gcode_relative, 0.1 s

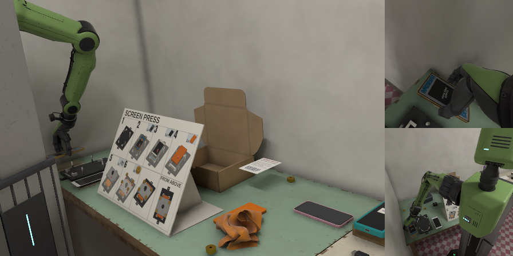R 186 -507 70, -7 5 -100, 94 -33 -8, 64, tips 15 7 124, 24 85 125, 6 85 125, -10 43 55. Base. Camera -997 624 528, 45 -86 -26, -89 -44 -10

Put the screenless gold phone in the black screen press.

G91 G1 X-3.9 Y9.0 Z5.2 A1.0 B0.8 C0.9 S48.5
